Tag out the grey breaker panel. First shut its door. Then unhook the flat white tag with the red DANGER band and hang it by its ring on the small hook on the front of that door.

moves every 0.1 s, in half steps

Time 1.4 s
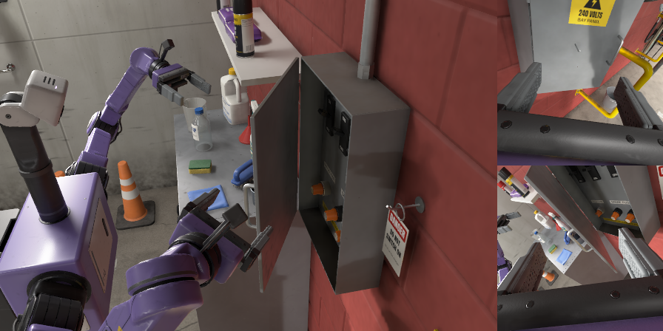C534 R490610378537527589579542455094e416657309 L456618517573526437435496424094e364667569

L500500500500500500460
L508504488501498502460
L517512467503496505460
L533520441506492508460
L546528417508488510466
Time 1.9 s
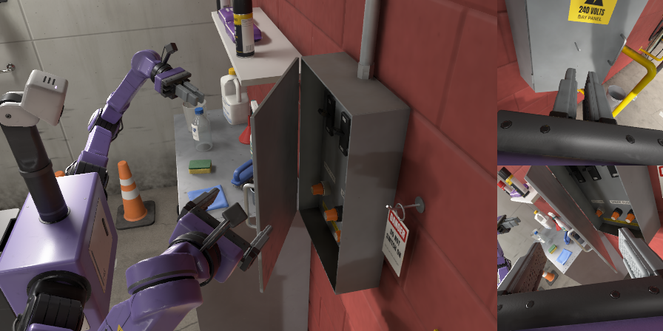C534 R490610379537527589579542455094e416657309 L460621511574530440438496422000e365664569

L554534403509486511500
L558538396509486513500
L558538396509486513500
L556538395509484513500
L555536397511484513500
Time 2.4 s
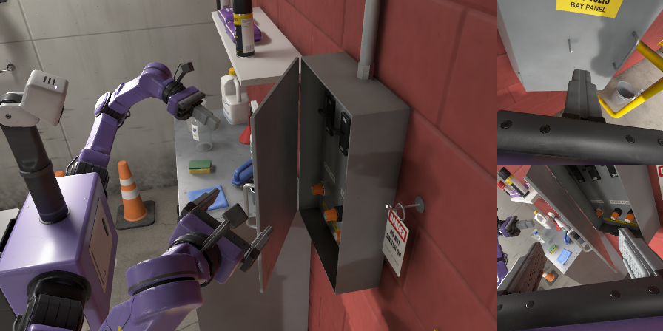C534 R490610378537527589579542455094e416657309 L473629488576542451448496415000e376649566

L556536395511484513500
L558536396509486513500
L558536394509486513500
R511508505498504499500 L558536396509484513500
R527520514494510500500 L559536398511484513500
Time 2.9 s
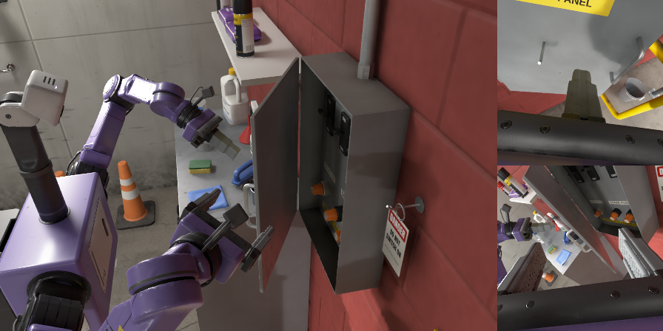C534 R491610379538527588578541454094e416657309 L486637464576554463458497409000e393628551

R549536526487520501500 L568530411509484513500
R570548534482528499500 L580520429509486511500
R582556541477532500500 L584512452506488508500
R589562545475534499500 L575506469505492505500
R589562545475536499500 L570500480502496501500
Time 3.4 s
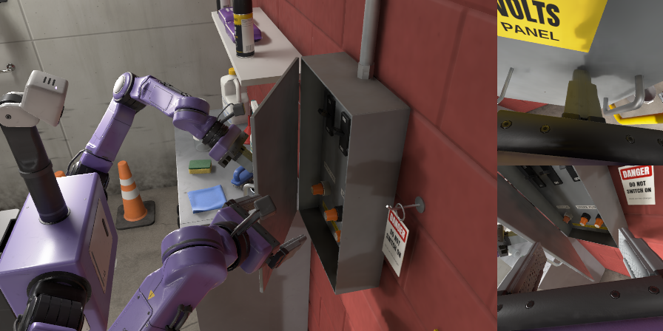C534 R507622386556540573566533432094e420653311 L502641450574562474466500406000e408619531

R587562545475536499500 L570498480499498498500
R588562543475538499500 L576498479497498495500
R591562539475538499500 L582498481498498493500
R594558536476538498500 L582498487498492493500
R595552530478536498500 L579498493500484494500
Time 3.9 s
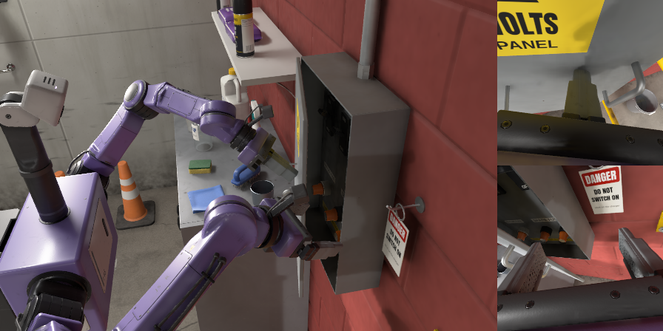C534 R527636396572551546544518412094e428643319 L520641446577559475469500405000e418621521

R599542525478536498500 L569498496499478496500
R603534518475536499500 L556498499499478496500
R602528513477534500500 L545498502499480496500
R597522510480530499500 L536498504499482498500
R580516510486522498500 L518500503499488498500
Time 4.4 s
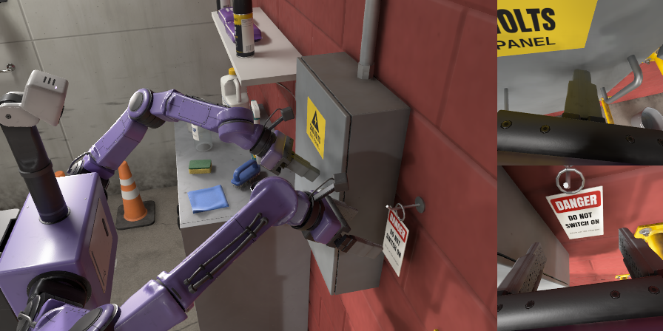C534 R549643399580557518520502402094e440633337 L531641446581557487484500401000e424623509

R558510508 L498498499
R534504503 L486498498501498498500
R515500500 L486498498
hold
hold
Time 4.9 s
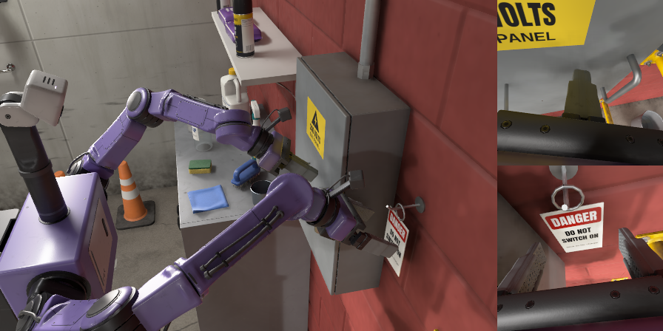C534 R555644400581557514517500401094e445632344 L529641446582557489486500401000e423622508

hold
R504502501 L496500501
R517506505 L474498503
R535510508 L445496510499498502500
R547512511 L417494523
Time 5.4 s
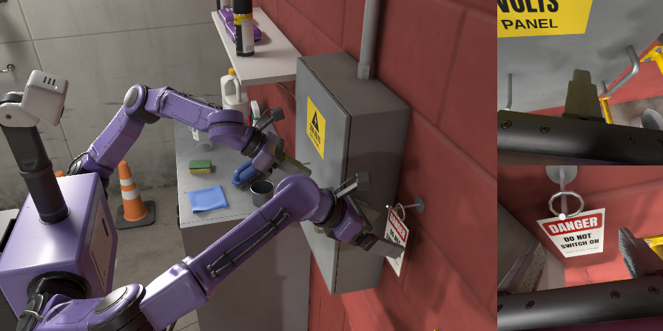C534 R560645401581557514517500401094e447633346 L524641447581557489486500401000e421620511

R550512514 L402498540
R540508513 L404506563501498502500
R525506509501500498479 L415514583501496502540
R512502503 L424518595501496504540
L429520599501498504540
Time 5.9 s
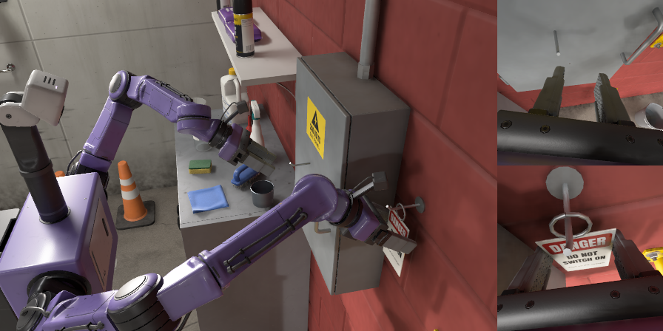C534 R566647403581556514517500401075e451635353 L504643463581558491488500401054e406617529

R502500499500500500500 L431520601501498504540
L433520602501496504539
L433520602
L433520600e431556585
L437520593501498504500e439566579
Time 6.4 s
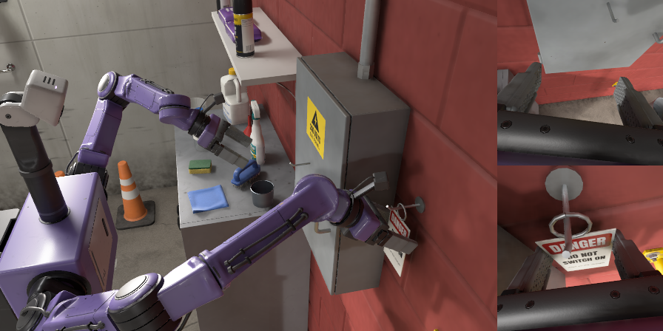C534 R567647402581556514517500401075e452635353 L489647485580559492490500401094e390624549

L444518584e452572570
L458512563e463560550
L472508542499498502500
L485506523
hold
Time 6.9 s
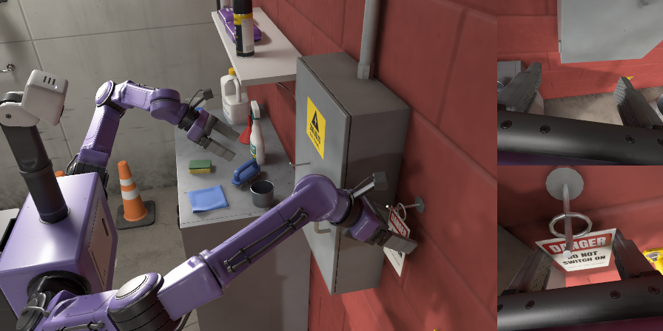C534 R567647403581556514517500401075e452635353 L482649496580560492491500400094e382636560

hold
hold
R494490500
R487480501
R472474496
R456478494
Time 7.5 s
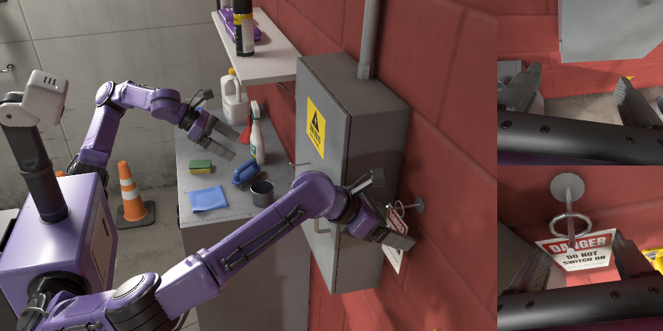C534 R565645403581556514517500401075e450634352 L482649496579560493491500400094e382637560

R441486490
R427496488
R409506485
R390514486
R376518491
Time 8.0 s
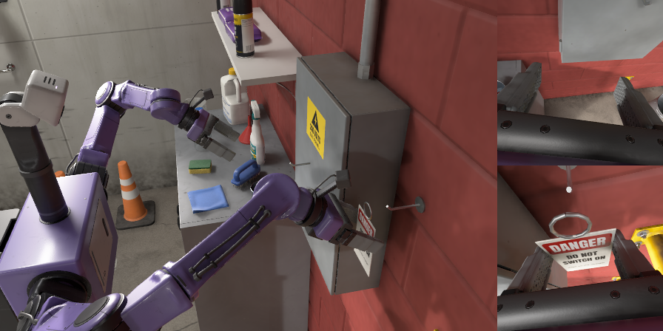C534 R547644400582556514517500401075e440631338 L482649496579560493491500400094e382637560

R369520501
R378524529
R394528562
R422528595
R447528616
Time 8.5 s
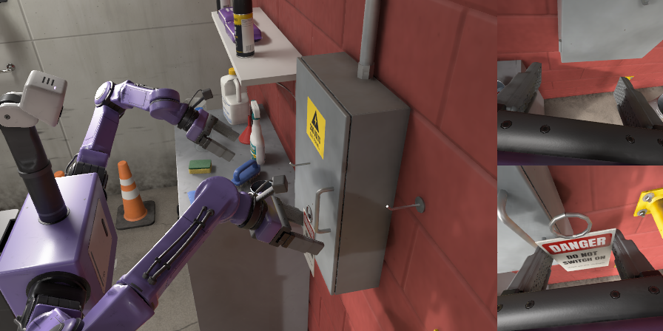C534 R522649408582556514517500401075e432630331 L481649496580560493491500400094e382637560

R465526629
R472526631
R475524630
R475524630
R475524630
